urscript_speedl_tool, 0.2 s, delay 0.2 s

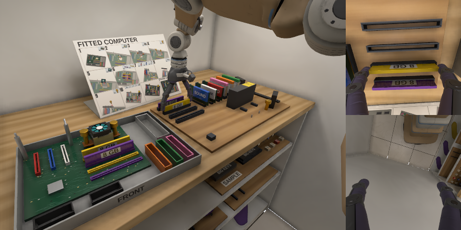R 885 -1 276, 0 100 0, -79 0 61, 126, tips 0 -74 146, 0 74 147. L 26 334 705, 0 100 0, -79 0 -62, 126, tips 0 73 146, 0 -71 147. Base. Camera 378, 1 49 87, 100 -2 0

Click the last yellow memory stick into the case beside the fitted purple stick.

speedl(in_tool([0.001, -0.001, 0.000, 0.00, 0.00, 0.00]), a=5) # right
rq_move(0) # right
set_thumb([0.000, 0.000, 0.000]) # right
set_index([0.000, 0.000, 0.000]) # right
speedl(in_tool([0.064, 0.152, -0.104, 0.00, 0.01, 0.04]), a=5) # left
rq_move(29) # left
set_thumb([0.000, 0.000, 0.000]) # left
set_index([0.000, 0.000, 0.000]) # left
set_base([0.000, 0.000, 0.00])
